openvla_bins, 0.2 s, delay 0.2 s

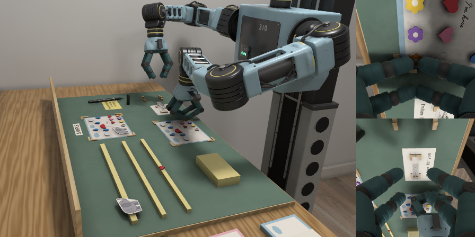R -76 -163 1248, 5 99 14, 93 -10 37, 28, tips 19 -22 131, 19 22 131, -19 22 131, -19 -22 131. L 19 3 1176, -8 89 44, -92 10 -38, 4, tips 19 10 109, 19 -10 109, -19 -6 108, -19 7 108. Base. Camera 451, 5 -93 -37

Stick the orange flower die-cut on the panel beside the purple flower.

128 128 128 128 128 128 64 128 128 128 128 128 128 128 128 128 128 128 128 128 124 126 128 128 128 20 128 132 128 128 124 128 128 124 128 128 131 128 128 128 128
